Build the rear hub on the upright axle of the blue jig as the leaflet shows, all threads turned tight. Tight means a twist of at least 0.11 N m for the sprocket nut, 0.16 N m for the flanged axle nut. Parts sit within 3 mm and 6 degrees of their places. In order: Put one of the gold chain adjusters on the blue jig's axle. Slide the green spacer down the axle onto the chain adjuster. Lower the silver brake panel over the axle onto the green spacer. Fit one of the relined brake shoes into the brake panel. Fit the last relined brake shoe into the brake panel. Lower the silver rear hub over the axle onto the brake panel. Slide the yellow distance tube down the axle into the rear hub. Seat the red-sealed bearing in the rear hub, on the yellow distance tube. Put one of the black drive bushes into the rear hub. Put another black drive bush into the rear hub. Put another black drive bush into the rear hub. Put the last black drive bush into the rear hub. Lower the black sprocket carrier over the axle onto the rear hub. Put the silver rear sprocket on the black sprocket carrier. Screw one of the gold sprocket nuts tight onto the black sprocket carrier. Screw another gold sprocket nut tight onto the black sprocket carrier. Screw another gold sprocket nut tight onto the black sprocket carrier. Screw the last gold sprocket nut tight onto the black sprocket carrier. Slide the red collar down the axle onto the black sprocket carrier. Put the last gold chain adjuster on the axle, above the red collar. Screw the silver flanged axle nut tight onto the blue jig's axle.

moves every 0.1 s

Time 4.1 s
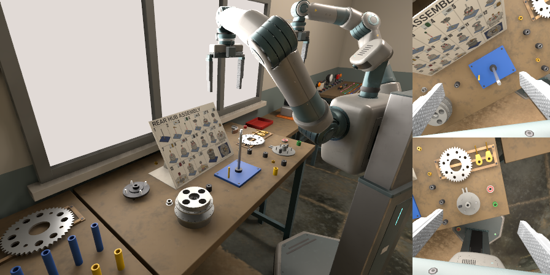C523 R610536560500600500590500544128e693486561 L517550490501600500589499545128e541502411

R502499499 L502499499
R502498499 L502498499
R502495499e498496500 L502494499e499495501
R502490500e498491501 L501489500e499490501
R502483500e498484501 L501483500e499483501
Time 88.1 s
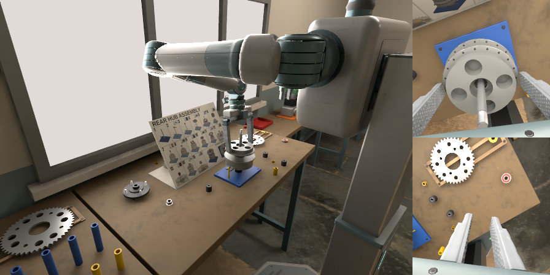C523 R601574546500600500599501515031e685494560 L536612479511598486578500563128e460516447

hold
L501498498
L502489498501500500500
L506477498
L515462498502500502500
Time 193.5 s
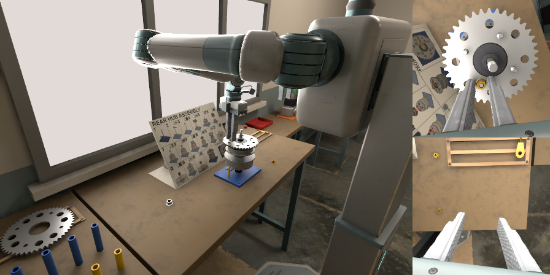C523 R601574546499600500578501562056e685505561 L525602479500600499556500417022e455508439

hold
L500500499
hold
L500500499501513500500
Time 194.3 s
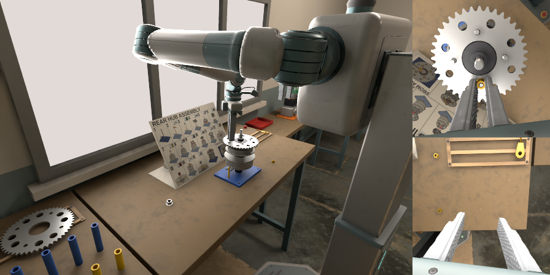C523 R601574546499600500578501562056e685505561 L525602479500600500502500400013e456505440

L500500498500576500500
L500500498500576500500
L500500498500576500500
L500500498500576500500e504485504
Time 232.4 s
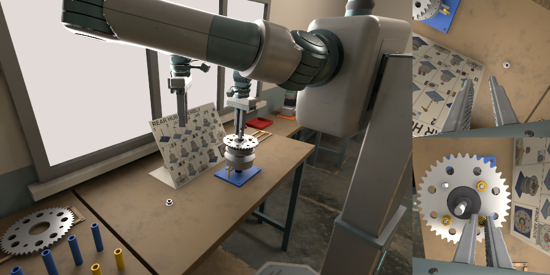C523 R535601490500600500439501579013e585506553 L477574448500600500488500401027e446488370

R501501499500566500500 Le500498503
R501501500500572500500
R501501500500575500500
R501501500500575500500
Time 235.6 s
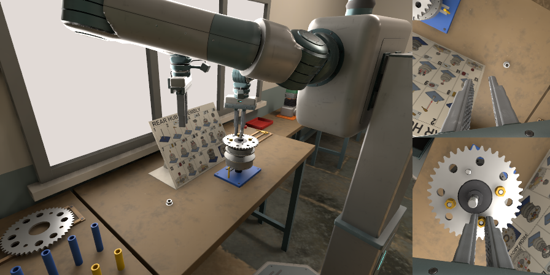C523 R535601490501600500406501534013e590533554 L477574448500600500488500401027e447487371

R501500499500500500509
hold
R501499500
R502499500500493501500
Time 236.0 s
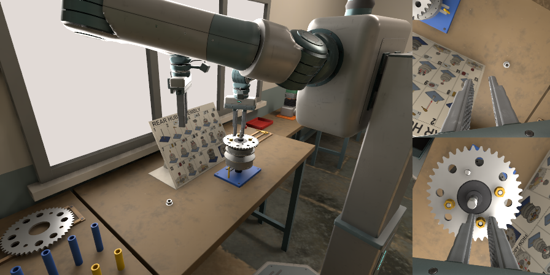C523 R535602490501600499406501534022e590533554 L477574448500600500488500401027e447487371

R502499500500471501500e499491501
R502499500500448500500
R501499500500432500500
R501499500500425500500
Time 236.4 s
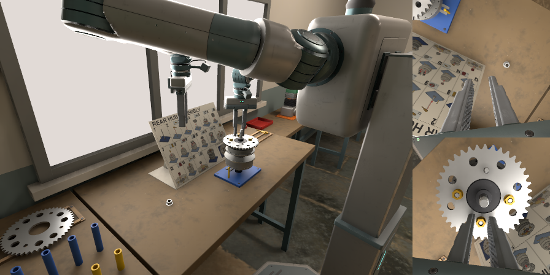C523 R535602490501600500401501489022e590530554 L477574448500600500488500401027e446487371

R501499500500423500500e496483501
R502499500500423500500
R502499499500423500500
R502498499500423500500
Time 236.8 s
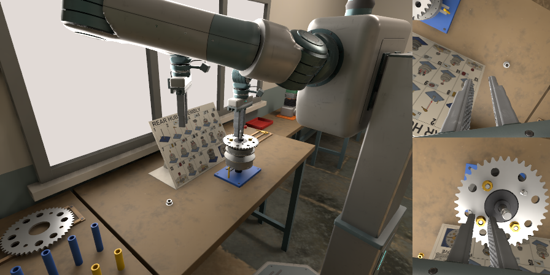C523 R535602490501600501444501417022e588524554 L477574448500600500488500401027e447487371

R501498499500423500500e497486500
R501499500500423500500
R501499500499423500500
R501499500499423500500e499485501
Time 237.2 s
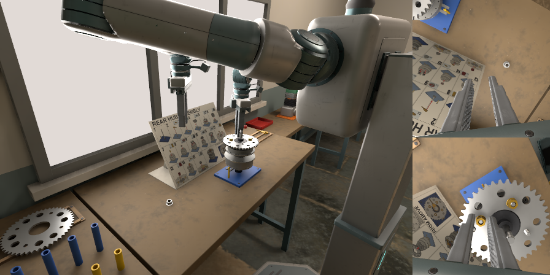C523 R535602490500600501527501404022e587520554 L477574448500600500488500401027e446487371

R502499501500424500500
R502499500500425500500
R502498500500426500500
R501499499500427500500
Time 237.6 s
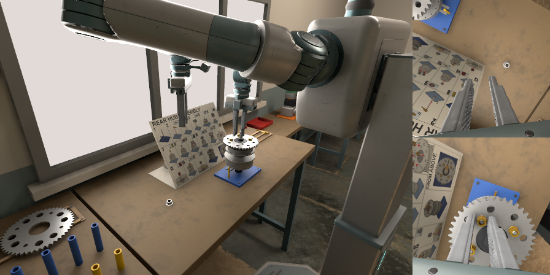C523 R535601490500600501590501457022e587516554 L477574448500600500488500401027e447487371

R501499500500427500500e499488500
R501499500500426500500
R502499500500426500500
R502499499500426500500
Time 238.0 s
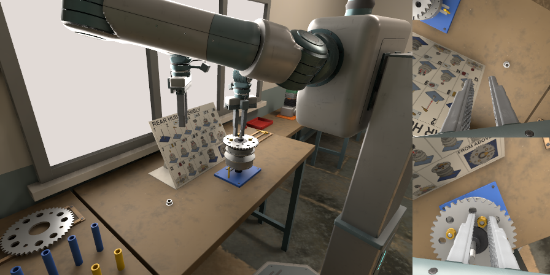C523 R535601490499600500592500538022e586512554 L477574448500600500488500401027e447487371

R501499499500427500500
R501499500500427500500e498489499
R502499500500427500500
R502499500500427500500
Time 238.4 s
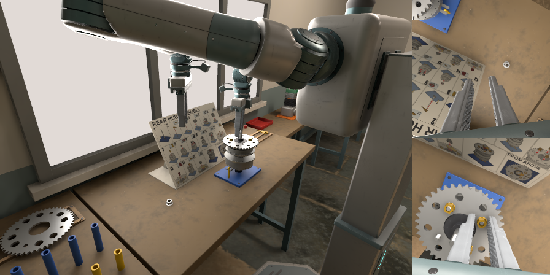C523 R535601490499600500535501594022e586509554 L477573448500600500488500401027e446486371

R502499500500441500500
R502499500500463500478
hold
hold
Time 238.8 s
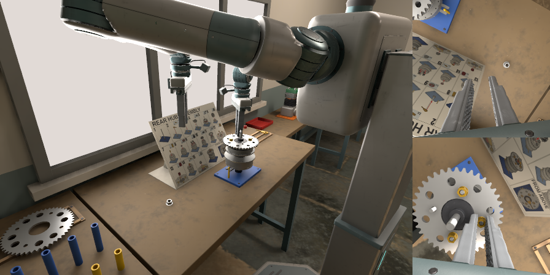C523 R535601490500600499483501599013e585507553 L477574448500600500488500401027e446486371

hold
hold
R501499500500514500500
R501499500500537500500
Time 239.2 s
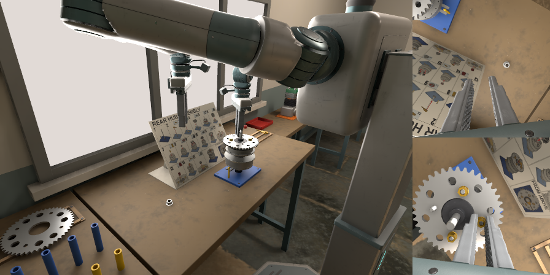C523 R535601490500600499485501599013e585507553 L477574448500600500488500401027e446486371

R501499500500557500500
R501499499500569500500e502509501
R501499499500572500500
R501499499500574500500
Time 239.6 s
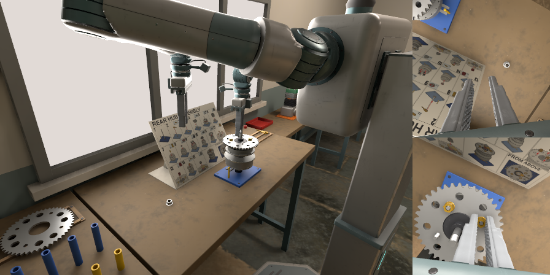C523 R535601490500600500551500586013e586510554 L477574448500600500488500401027e446487371

R501499499500574500500e501507501
R502499499500574500500
R502499499500574500500
R501499499500574500500
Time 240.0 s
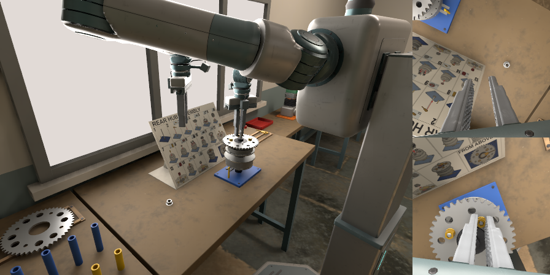C523 R535601490500600501598500520013e586512554 L477574448500600500488500401027e447487371

R501499499500574501500
R501499499500574501500
R501499499500574501500e502510501
R501499499500574501500
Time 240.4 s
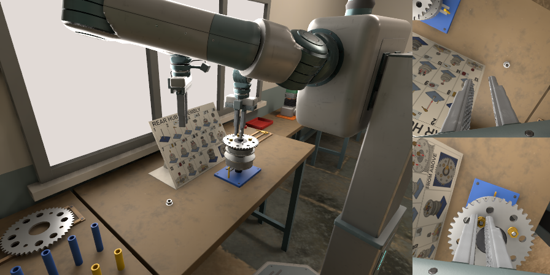C523 R535601490500600501580500440013e587517554 L477574448500600500488500401027e447487371

R500499499500574501500
R500499500500574501500
R500499500500574501500
R501499500500575500500e504514501
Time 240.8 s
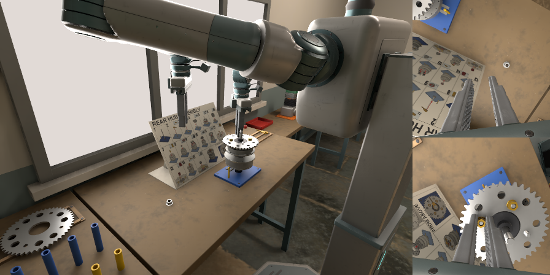C523 R535601490500600500510500400013e588521554 L477574448500600500488500401027e447487370

R501499500500576500500
R501499500500577500500
R501499500501577500500e502512500
R501499500501577500500
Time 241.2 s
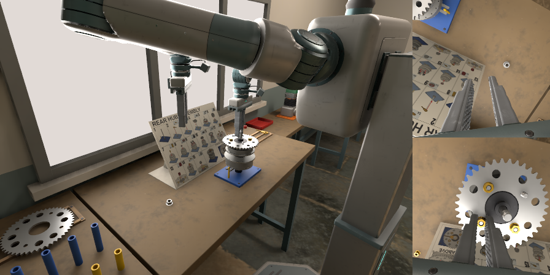C523 R535601490501600500431500428013e589525554 L477574448500600500488500401027e446487371

R501499501501578500500
R501499501501578500500
R502499501500576500500
R502499501500558500500
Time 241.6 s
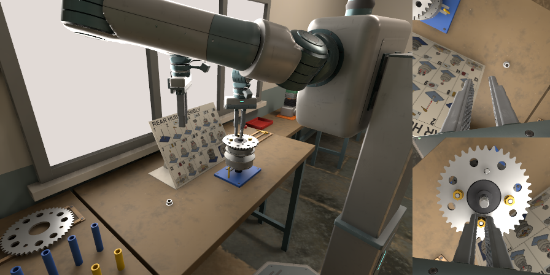C523 R535602490501600500400501507013e590531554 L477574448500600500488500401027e447487371

R502499500500534500500e501505499
hold
hold
hold
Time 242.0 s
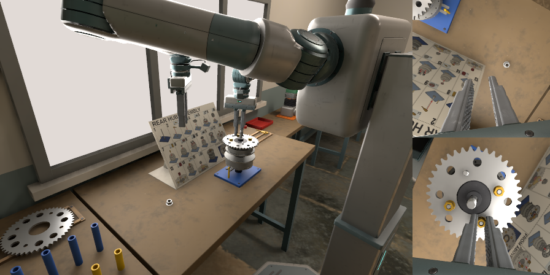C523 R535602490500600499407501536013e590532554 L477574448500600500488500401027e446487371

hold
R502499500500500500510
R502499500500500500509
hold
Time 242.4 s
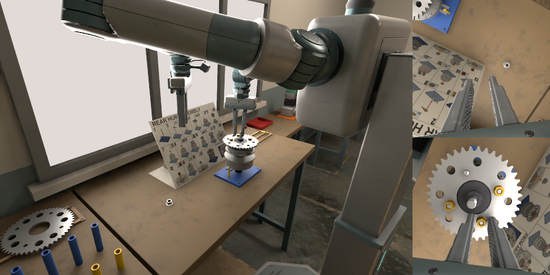C523 R535601490500600499407501536023e590532554 L477574448500600500488500401027e446487371

hold
R501499500500491500500
R501499500500469500500
R501499500500446500500
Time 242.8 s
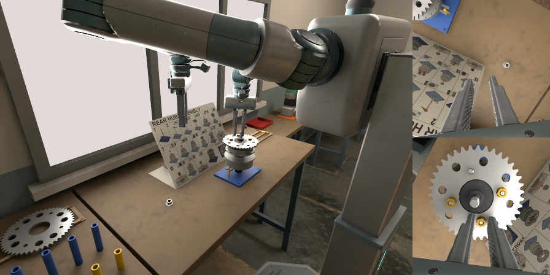C523 R535601490501600499402501519022e590531554 L477574448500600500488500401027e446487371

R502499500500431500500
R502499500500425500500e495483500
R502499500500423501500
R502499499500423500500
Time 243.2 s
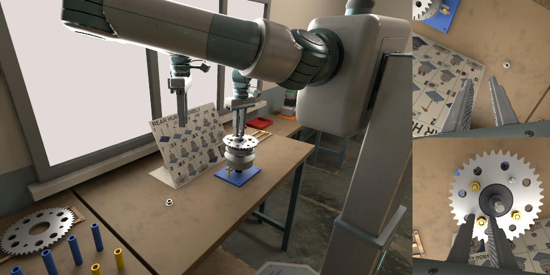C523 R535602490501600500420501440022e589526554 L477574448500600500488500401027e446487371

R501499499500423500500
R501499499500423500500e496484500
R501499500500423500500
R501499500500423500500
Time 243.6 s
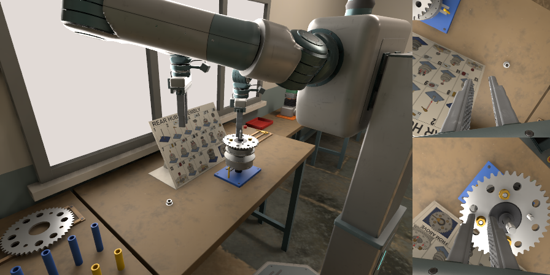C523 R535602490501600501495501400022e587521554 L477574448500600500488500401027e447487371

R502499500499423500500
R502499500499423500500
R502500500499424500500e500488501
R502499500500425500500
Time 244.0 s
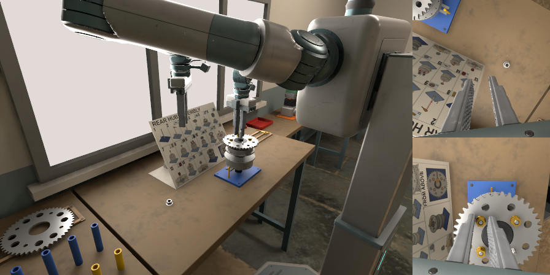C523 R535602490500600500573500431022e587518554 L477574448500600500488500401027e447487371

R501499500500426500500
R501499500500426500500
R501499500500427500500e499489500
R501499500500427500500
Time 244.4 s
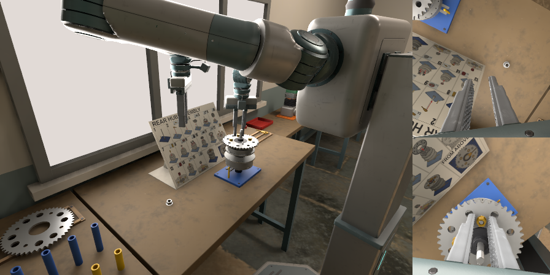C523 R535601490500600500600500507022e586514554 L477574448500600500488500401027e447487371

R502499500500427500500
R502499499500426500500
R502499499499426500500e499491499
R502499500500426500500
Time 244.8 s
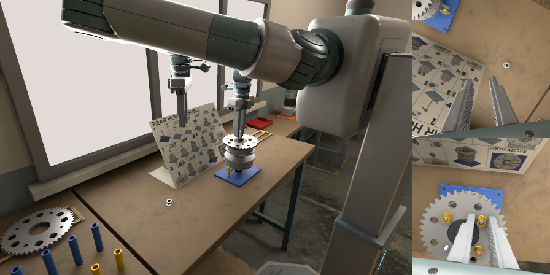C523 R535601490500600500562500579022e586511554 L477574448500600500488500401027e447487371

R502499500500427500500
R501499500500427500500e497491498
R501499500500443500500
R501499500500465500478
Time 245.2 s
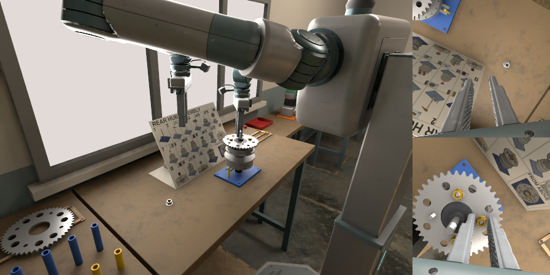C523 R535601490500600499492501600022e585507553 L477574448500600500488500401027e447487371

hold
hold
hold
R502499499500501500500
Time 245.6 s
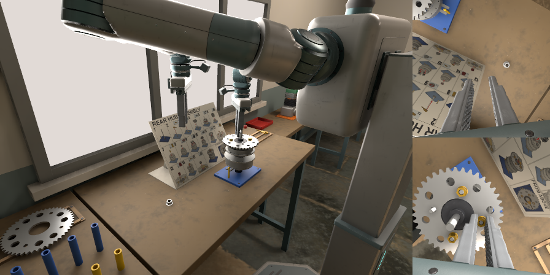C523 R535601490500600499484501599013e585507553 L477574448500600500488500401027e446487371

R502499499500517500500
R502500500500539500500
R502500500500559500500
R502500500500569500500e502509502
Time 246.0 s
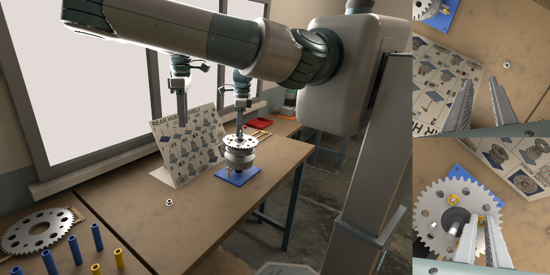C523 R535601490500600499527501596013e586509554 L477574448500600500488500401027e446487371

R502500499500572500500
R502500499500573500500
R502500499500574500500e501509501
R501500499500574500500
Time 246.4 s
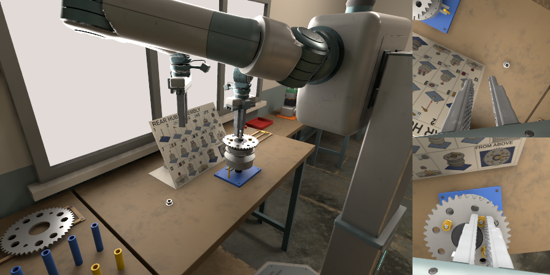C523 R535601490499600500589501545013e586511554 L477574448500600500488500401027e446486371

R501500500500574500500
R501500499500573500500
R502500499500573500500e502512501
R502500500500573500500
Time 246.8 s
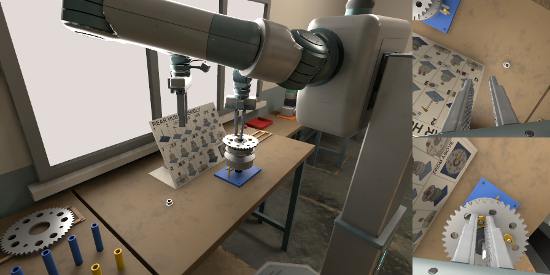C523 R535602490500600501594500465013e586515554 L477574448500600500488500401027e446487371

R501500500500574501500
R501500500500575500500e502511501
R502500500500576501500
R502500500500577500500
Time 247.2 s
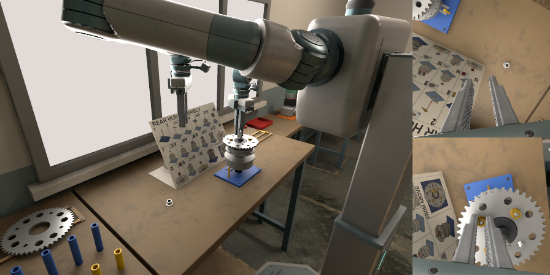C523 R535602490500600501536501407013e587518554 L477574448500600500488500401027e446487371

R502500500500577500500
R501500500500577500500
R502500500500577500500
R501500499500577500500e502514499
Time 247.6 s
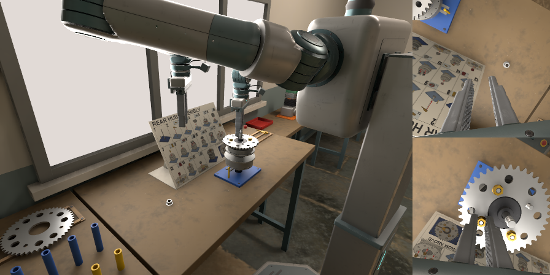C523 R535602490501600500452500412013e588523555 L477574448500600500488500401027e447487371

R501500500500577500500
R501500499501577500500
R502500500501577500500
R502500500500578500500e504516499
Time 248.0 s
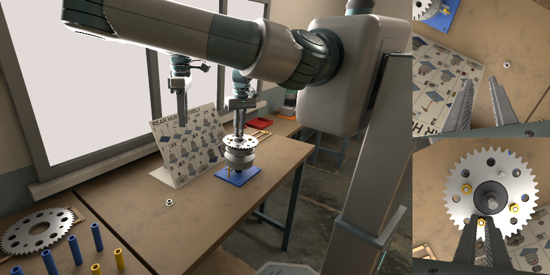C523 R535602490501600500402501480013e589528554 L477574448500600500488500401027e447487371

R502500500500572500500
R502500500500551500500
hold
R502500500500510500500
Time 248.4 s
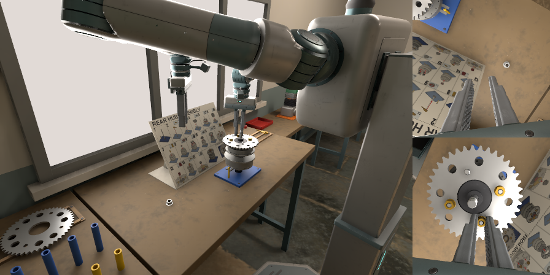C523 R535602490501600499406501534013e590532554 L477574448500600500488500401027e446487371

hold
hold
R502500499500500500510
R502500499500500500509
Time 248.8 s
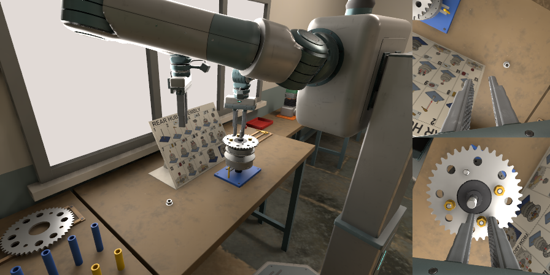C523 R535602490501600499407501536023e590532554 L477574448500600500488500401027e446487371

R501499500
R501499500500486500500
R501499500500465500500
R501499500500446500500e497488501
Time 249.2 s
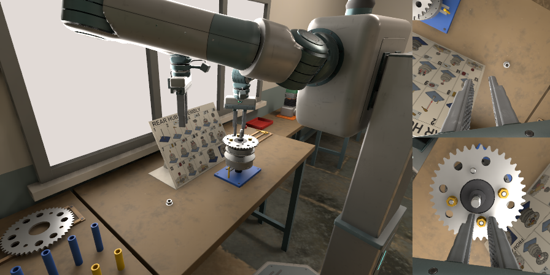C523 R535602490501600500401501515022e590532554 L477574448500600500488500401027e446487371

R501499500500435500500
R501499500500432501500
R501499499500431501500e496485500
R502499499500431500500
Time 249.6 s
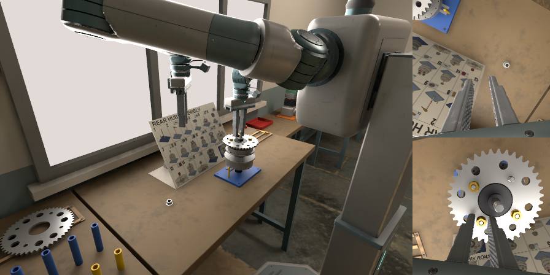C523 R535602490501600500418501443022e589527554 L477574448500600500488500401027e447487371

R502499499500431500500
R502499500500430500500
R501499500499430500500e499488501
R501499500500430500500
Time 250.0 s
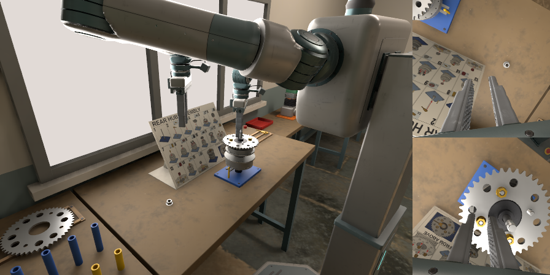C523 R535602490501600501483501402022e588523554 L477574448500600500488500401027e447487371

R502499500500431500500
R502499500500431500500e498488500
R502499500500431500500
R501500500499431500500
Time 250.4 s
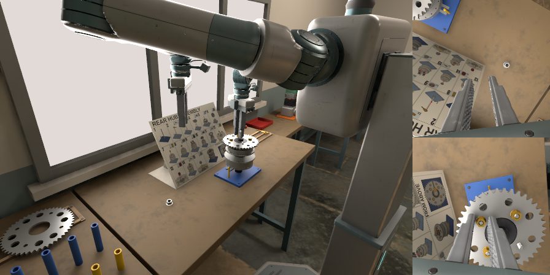C523 R535602490500600501557501418022e587518554 L477574448500600500488500401027e447487371

R501500499499431500500e499489500
R501499500500444500500
R502499500500465500478
hold
